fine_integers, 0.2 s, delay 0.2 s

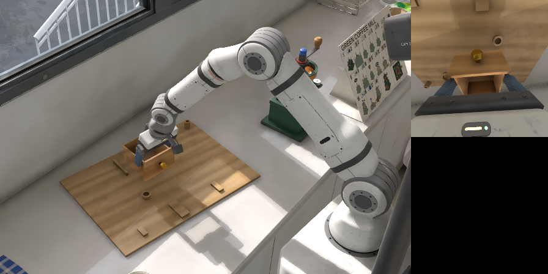R 686 131 124, 33 -3 -94, 8 100 0, 101. Base. Camera -281 953 1233, 52 -57 -64, -73 -69 2
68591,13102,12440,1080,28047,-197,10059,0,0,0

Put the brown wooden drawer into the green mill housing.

62743,4411,13331,738,28368,-83,9062,-22,-2,1
